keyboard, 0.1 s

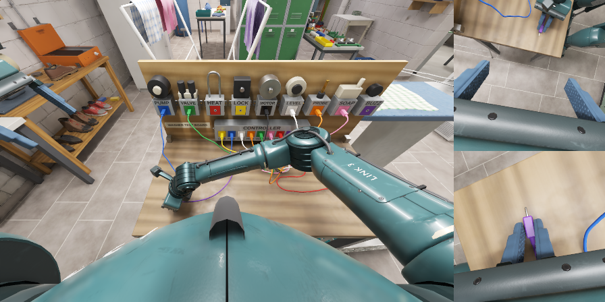R -204 527 228, -49 87 8, 17 0 99, 15. L -402 219 273, 44 90 0, 0 0 -100, 110. Base. Head 0 49. Camera 543, 0 75 66, 100 0 0

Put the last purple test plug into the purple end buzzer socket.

R> x15
